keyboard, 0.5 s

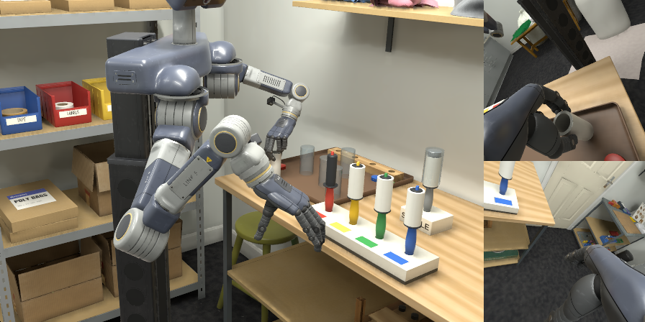R 95 514 978, 0 100 0, 98 0 -19, 96, tips 15 -12 123, 21 106 124, 4 106 125, -13 107 122, -28 104 102. L 124 650 1858, 0 100 0, 62 0 79, 33, tips 15 -22 124, 24 -69 125, 7 -69 125, -9 -40 60, -21 -40 55. Base. Camera 731, 0 34 94, 100 -1 0

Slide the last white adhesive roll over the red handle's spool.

L> d1 r16 s1 x15 ring -1 -2 -2 little -1 -2 -4
